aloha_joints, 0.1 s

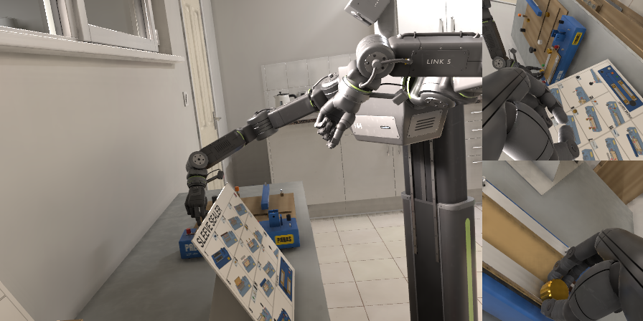R joints 59 53 -74 65 112 -53 -65, 571 -323 88, -1 1 -100, 51 86 0, 17, tips 13 22 105, 21 51 106, 6 53 105, -8 36 48, -18 34 43. L joints 123 76 -111 113 122 -64 -92, 471 268 368, 57 -2 -82, 34 92 21, 0, tips 15 -31 91, 16 -48 92, 6 -37 62, -8 -34 56, -18 -33 50. Torso joints 792. Base. Camera 1009 1031 535, -40 -90 -18, -90 42 -13
[2.154, 1.330, -1.943, 1.966, 2.127, -1.120, -1.611, 0.00, 0.015, -0.031, 0.091, 0.016, -0.048, 0.092, 0.006, -0.037, 0.062, -0.008, -0.034, 0.056, -0.018, -0.033, 0.050, 1.028, 0.923, -1.286, 1.127, 1.955, -0.928, -1.127, 0.21, 0.013, 0.022, 0.105, 0.021, 0.051, 0.106, 0.006, 0.053, 0.105, -0.008, 0.036, 0.048, -0.018, 0.034, 0.043, 0.792, 0.000, 0.000, 0.000]

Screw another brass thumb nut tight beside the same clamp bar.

[2.154, 1.330, -1.943, 1.966, 2.127, -1.120, -1.611, 0.00, 0.015, -0.031, 0.091, 0.016, -0.048, 0.092, 0.006, -0.037, 0.063, -0.009, -0.034, 0.056, -0.018, -0.033, 0.050, 1.028, 0.917, -1.284, 1.114, 1.957, -0.930, -1.134, 0.03, 0.015, 0.034, 0.102, 0.019, 0.044, 0.104, 0.005, 0.048, 0.103, -0.008, 0.035, 0.048, -0.018, 0.034, 0.043, 0.792, 0.000, 0.000, 0.000]
